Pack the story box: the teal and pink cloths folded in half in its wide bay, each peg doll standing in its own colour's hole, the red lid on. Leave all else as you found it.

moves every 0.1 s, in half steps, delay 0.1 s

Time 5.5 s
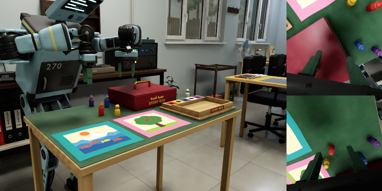C513 R439548503500600500450500586055e365508484 L479546541500600500400500507054e487499619

R541504442499460498500 L500510459500528500500
R541506442499460498494 L501510457498528500494
R541504442500460500500 L499510456498528500500
R543504443498460500497e537488526 L499510456500528500497
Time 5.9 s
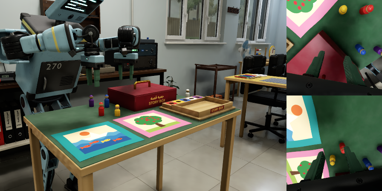C513 R448549490500600500426500568044e371507487 L479548531500600500404500528043e482500610

R538504448499464498500e539486524 L500508461500526498500
R532504455499470498500 L500508467499522498500
R522502470498480500500 L500504477498514500500
R511500488
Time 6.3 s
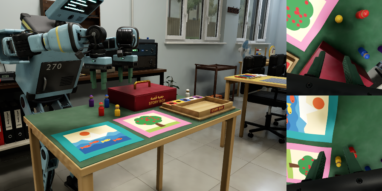C513 R455550480500600500412500548041e380505493 L479550524500600500411500545040e477501602

hold
hold
L500500500
B504502496
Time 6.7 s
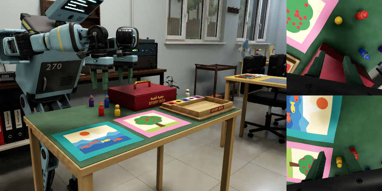C513 R456550479500600500411500546041e381505494 L479550523500600500411500546040e476501600

B513506485
B526511469
B539516455
B549519445
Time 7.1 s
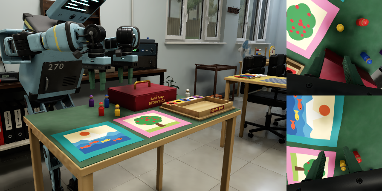C513 R455549471500600499414500552041e381505491 L480549514500600499414500551040e481501593

B555521438
B557522434
B556522435
B551520441
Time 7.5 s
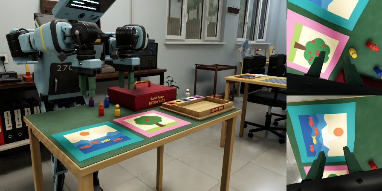C513 R451550449500600500424500565041e381505480 L483550486500600500423500564040e497501562

B543517450
B533513461
B520509476
B508503491
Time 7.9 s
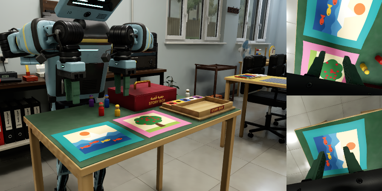C513 R442550427500600500436500577041e379505470 L480550459500600500435500576040e506501534

hold
hold
hold
hold
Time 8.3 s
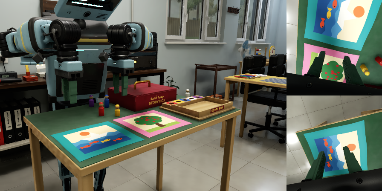C513 R441550427500600500436500577041e378505469 L479549458500600500436500576040e506501531

hold
hold
R500504500 L500504500
R498532500 L498532501
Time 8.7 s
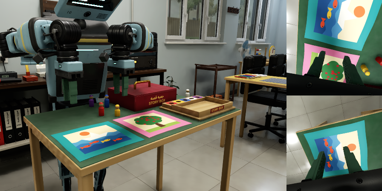C513 R441550427500600500436500577041e378505469 L480550458500600500436500576040e506501531

R496564499 L498562501500502500500
R494588499500502500500 L495586503
R494594499 L493594502500502500500
R492598500500502500500 L493598502e498546500
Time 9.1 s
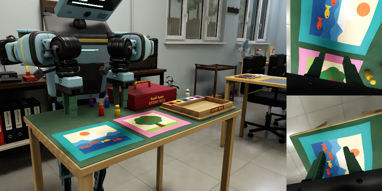C513 R441564426500600500437500577041e377511469 L479564459500600500436500577040e507508531

R492596500 L495594503500502500500e494542499
R494584500 L497580503
R498564500 L498564501
R502536500 L498536500
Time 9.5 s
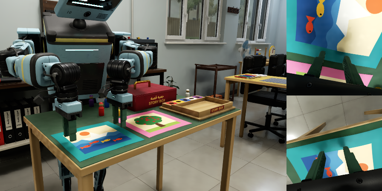C513 R439583426499600500437500578041e376521469 L478582459500600500437500578040e506517531

L500512500
hold
hold
R498500500
R498502500 L500502500
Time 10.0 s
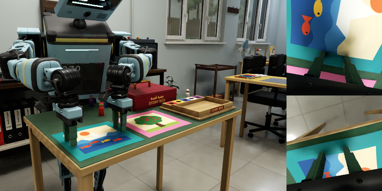C513 R439586426499600500437500578041e376524470 L478585459500600500437500578040e506520531

R500506500 L500506500
R500508500 L500508500
R500508500 L500508500
R500508500 L500508500
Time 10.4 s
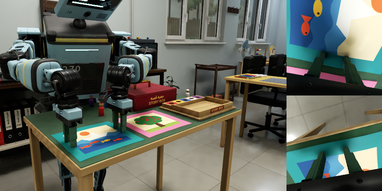C513 R439587426499600500437500578041e376524470 L478586459500600500437500578040e505521531

R500510500
L500508500
hold
R500510500500502498500
hold
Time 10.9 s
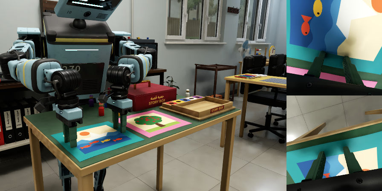C513 R439587426499600500437500578041e377524470 L478586459500600500437500578040e505521531

hold
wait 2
R500510500500500500490 L500510500500500500490
R500508500500500500490 L500508500500500500490
R502508500500500500490 L500508500500500500490
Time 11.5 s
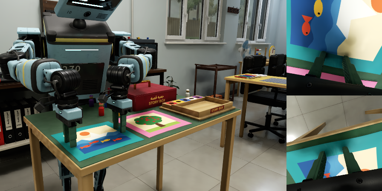C513 R439587427500600500437500578032e376525470 L478586459500600499437500578032e505521531

R502508499500500498490 L502508500502500500490
R500510498500500498490 L502508500502500500490
R500508498500500500490 L502510500500500500490
R500508498500500500490 L500510500500500500490
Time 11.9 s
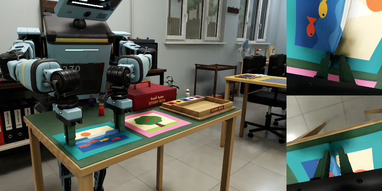C513 R439587427500600500437500578014e376525470 L478586459500600500437500578014e505521531

R500510500500500500494 L500508500500500500494
R500510500500500500495 L502508500500500500495
hold
R500508500 L500510500502500500500
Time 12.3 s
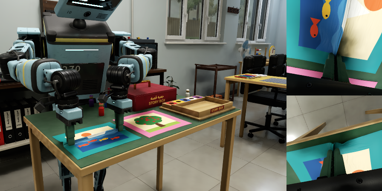C513 R439587426500600499437500578003e376525470 L478586459500600499437501578003e506521531

hold
hold
R500510500 L500508502
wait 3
R500508500 L500510500
hold
hold
R500510500
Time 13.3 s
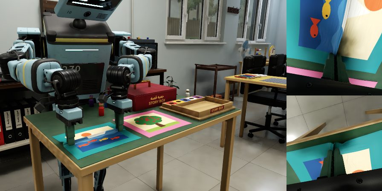C513 R439587426500600499437500578003e376525470 L478586459500600500437500578003e505521531

L500508502
hold
hold
L500510502
R500508500
hold
hold
R500510500
L500508500
hold
R500508500 L500510502
hold
R500510500
hold
hold
R500508500 L500508502
hold
R500510500 L500510502
hold
hold
R500508500
hold
hold
R500510500 L500508502
hold
hold
L500510502
R500508500
hold
hold
R500510500
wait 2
R500472500 L500474502
R498434500 L500434502
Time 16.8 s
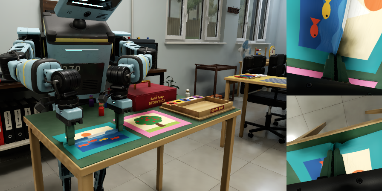C513 R439587427500600500437500578003e376525470 L478586459500600500437500578002e505521531

R500400500500500498500 L502400499
R499392504 L500392502
R500388502 L500388500e500438498
R500392500 L500392500e498440500
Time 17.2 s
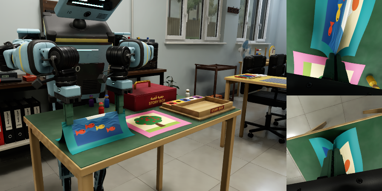C513 R439569427500600500438500578003e374517468 L478568459500600500437500578002e507512531

R500406500e508446502 L500406500e496448499
R498428500 L500428502
R500456500 L500456500
hold
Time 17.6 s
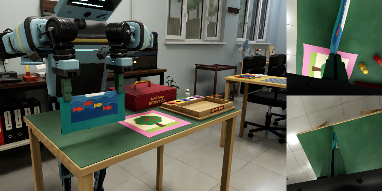C513 R439548427500600500438500578003e375506468 L478548459500600500437500578002e507501531

hold
hold
hold
L500500500
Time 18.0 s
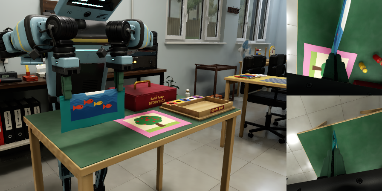C513 R439547427500600500438500578003e376505468 L478546459500600500437500578002e506500531

hold
B500502502
B500506505
B500512508
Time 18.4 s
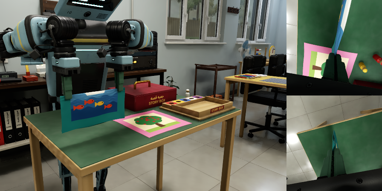C513 R440547427500600500437500578003e376505468 L478546460500600500437500578002e507500531

B499517511
B499522515
B500526518
B500530520
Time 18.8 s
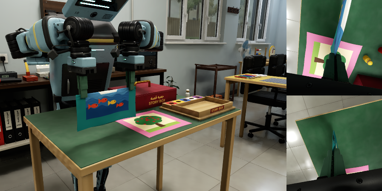C513 R453547432500600500434500575003e386505471 L490546466500600500434500575002e514500538

B499533522
B499535524
R500498502500498500500 B499536525
B499537526
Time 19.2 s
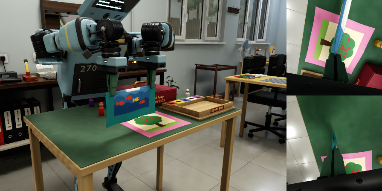C513 R477547443500600500429500571003e406505476 L512546480500600500429500571002e530500552

B499537526
B500536525
B500534523
B499531521
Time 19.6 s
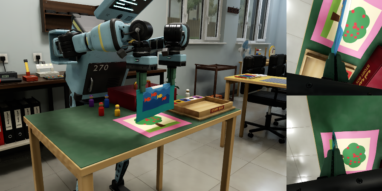C513 R502547456500600500424500565003e429505485 L534546496500600500424500565002e547500569

B499528519
B500524517
B500520514
B500515510
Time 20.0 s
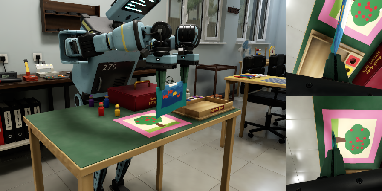C513 R520547468500600500420500560003e447505492 L549546508500600500420500561002e559500583

B500510507
hold
hold
hold
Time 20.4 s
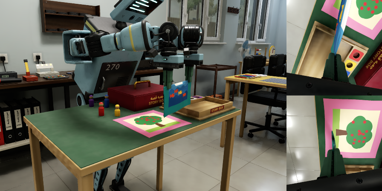C513 R525547471500600500419500559003e453505495 L554546513500600500419500559002e563500589

hold
hold
hold
hold
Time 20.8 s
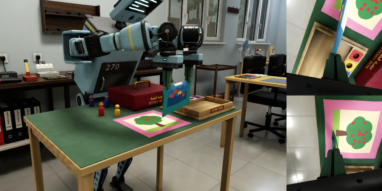C513 R525547471500600500419500559003e453505495 L554546512500600500420500559002e563500589

hold
hold
L500500500
hold
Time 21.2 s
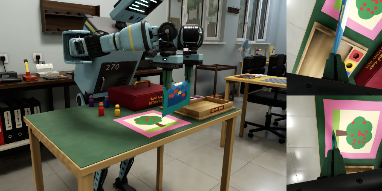C513 R525547471500600500419500559003e453505495 L554546512500600500419500559002e563500589

hold
hold
hold
hold
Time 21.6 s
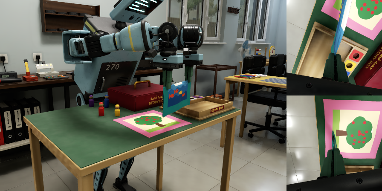C513 R525547471500600500419500559003e453505495 L554546512500600500419500559002e563500589

hold
hold
R503500503 L505500503
R526500521495504495500 L533500517495504495500
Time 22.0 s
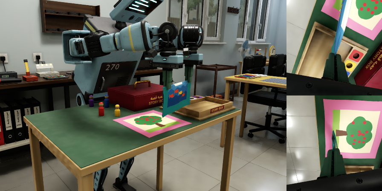C513 R525547471500600500419500559003e453505495 L554546512500600500420500559002e563500589

R553500542488508491500 L564500533488508491500
R572500559485512488500 L587500547485512488500
R580498566483514485500 L596500551483512485500e564500582
R582498566484514483500 L599498550484512483500e557496591
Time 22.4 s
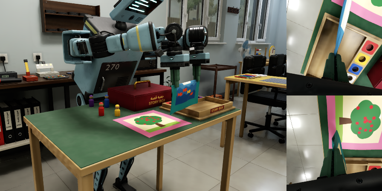C513 R537547480507599492424511564003e457506497 L568546520507599491424511564002e572501599

R582498566484512482500 L597498549484512483500
R582498566484512482500 L598498552484512482500
R582502566484512482500e550496546 L598500552484512482500
R582500566484512482500e555494553 L598498552484512482500
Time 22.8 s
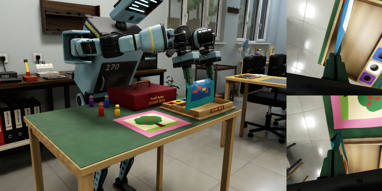C513 R554547495519596478433528568003e467506505 L589546531519596478433529568002e583502617

R577502563486512482500e550496554 L591502548486512482500
R550528546491508487500 L563530537491508487500
R523550524495504495500 L530550522495504495500
R495564519499502498500 L498562518499502498500
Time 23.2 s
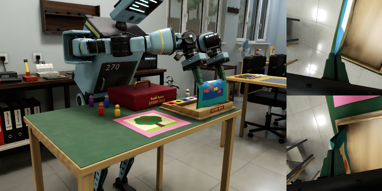C513 R568550506527591468441541570003e476506515 L606550540527591468441542569002e588505634

R479562528 L479560528
R465556539 L467556539e505516538
R462552546 L462552546
R460550545 L462550546
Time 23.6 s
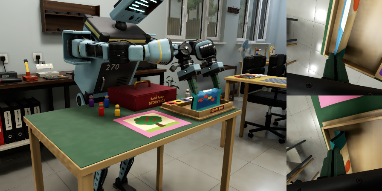C513 R563563513528591468442543570003e474513512 L601562546527591467442542570002e590510640

R463552542501500502500 L464552545501500502500
R468548537503500503500 L467546539503500503500
R470546536505500505500 L471546534505500503500
R474542530505500505500e493518496 L476544531505500503500
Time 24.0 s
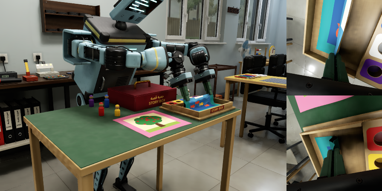C513 R556573522526591469442541570003e470520509 L593572555526591469442541570002e590514648

R479538526505500505500e496514499 L479538526505500503500
R488524515 L488522515
R495508505
hold
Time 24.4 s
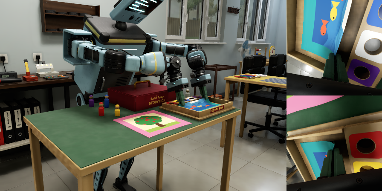C513 R552580526524593471440537571003e469523509 L590579559524593471441538571002e590517651

L500500500
hold
hold
L500500500
R500500498
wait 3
